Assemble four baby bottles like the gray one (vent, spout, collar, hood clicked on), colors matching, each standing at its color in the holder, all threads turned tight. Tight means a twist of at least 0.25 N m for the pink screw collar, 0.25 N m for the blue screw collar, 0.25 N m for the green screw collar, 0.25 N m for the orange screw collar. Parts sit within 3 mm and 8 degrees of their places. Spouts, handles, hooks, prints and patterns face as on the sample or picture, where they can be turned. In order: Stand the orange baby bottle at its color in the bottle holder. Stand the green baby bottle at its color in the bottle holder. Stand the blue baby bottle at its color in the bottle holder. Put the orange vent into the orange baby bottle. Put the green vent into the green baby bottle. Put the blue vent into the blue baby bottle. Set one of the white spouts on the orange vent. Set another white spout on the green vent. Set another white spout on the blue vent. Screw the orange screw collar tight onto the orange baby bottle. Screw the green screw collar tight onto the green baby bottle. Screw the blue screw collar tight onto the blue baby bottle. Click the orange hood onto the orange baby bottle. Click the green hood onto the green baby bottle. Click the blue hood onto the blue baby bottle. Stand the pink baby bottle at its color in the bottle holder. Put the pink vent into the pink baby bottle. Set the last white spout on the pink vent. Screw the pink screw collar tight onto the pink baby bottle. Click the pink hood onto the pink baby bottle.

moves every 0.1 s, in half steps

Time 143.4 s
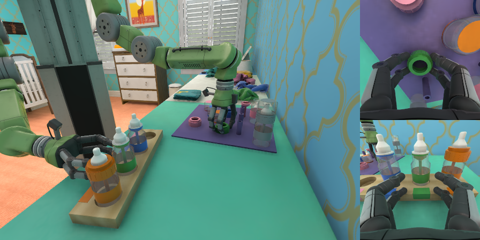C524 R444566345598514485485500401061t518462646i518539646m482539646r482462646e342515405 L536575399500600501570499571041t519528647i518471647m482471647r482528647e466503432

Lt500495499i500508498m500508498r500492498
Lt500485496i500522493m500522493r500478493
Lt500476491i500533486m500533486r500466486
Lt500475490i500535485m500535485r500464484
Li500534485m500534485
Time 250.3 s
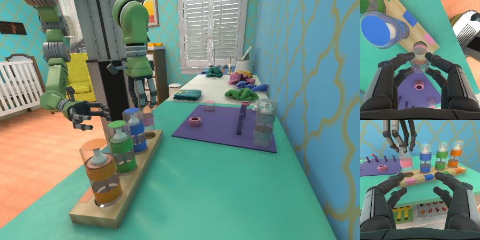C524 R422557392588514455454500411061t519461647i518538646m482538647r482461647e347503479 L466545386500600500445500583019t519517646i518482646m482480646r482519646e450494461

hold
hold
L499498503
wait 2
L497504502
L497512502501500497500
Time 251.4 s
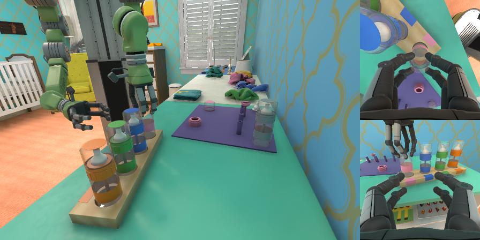C524 R422557392588514455454500411061t519461647i518538646m482538647r482461647e347503479 L465550387501600501445500583019t519517646i518482646m482480646r482519646e450496462

L499522503
L498516501
L500508500
hold
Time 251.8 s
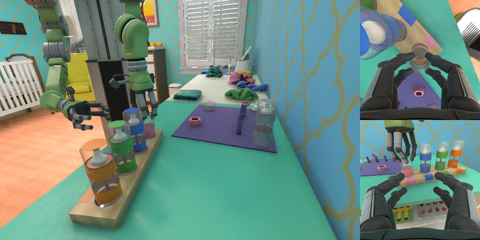C524 R422557392588514455454500411061t519461647i518538646m482538647r482461647e347503479 L465555387501600500445500583019t519517646i518482646m482480646r482519646e450498462

Lt499494498i501510497m501510497r501490497
hold
Lt499495499i501508498m501508498r501492498
L499498503t500498499i500503499m500503499r500497499
L499496503t501500500i500499500m500499500r500501500
Lt500501500i500499500m500499500r500501500
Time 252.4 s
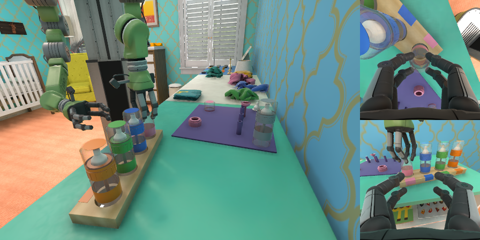C524 R422557392588514455454500411061t519461647i518538646m482538647r482461647e347503479 L465554387501600500445501583022t519518646i518481647m482479646r482521646e450498462

L498496501t500502500i500498500m500498500r500502500
Lt500503500i500498500m500498500r500502500
Lt500507500i500493500m500494500r500506500
Lt500508500i500493500m500493500r500507500
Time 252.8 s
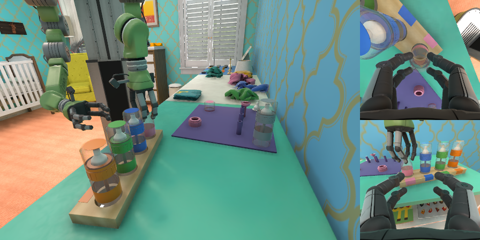C524 R422557392588514455454500411061t519461647i518538646m482538647r482461647e347503479 L465554387501600500445501583031t519523647i518477647m482475646r482524646e450498462

Lt499506500r500505500
Lm500498500r500502500
L499494503m500501500
L501476502
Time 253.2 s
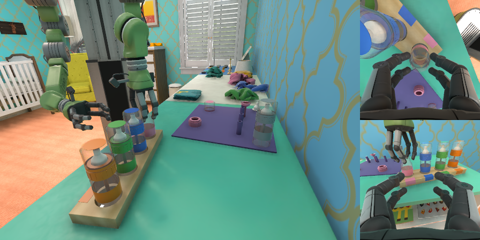C524 R422557392588514455454500411061t519461647i518538646m482538647r482461647e347503479 L465553387501600500445500583039t518528647i518472647m482472646r482528646e450497462

L508456505
L529446515
L555452526
Re500498500 L581476536500502500500e518502510
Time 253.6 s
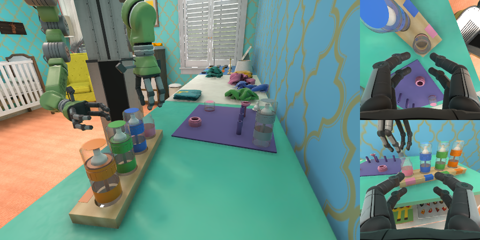C524 R422557392588513455454500411061t519461647i518538646m482538647r482461647e347503479 L473543390501600500445501583039t518528647i518472647m482473646r482528646e451494463

L594498542
L598512544
L599512543502502499500
L598512544
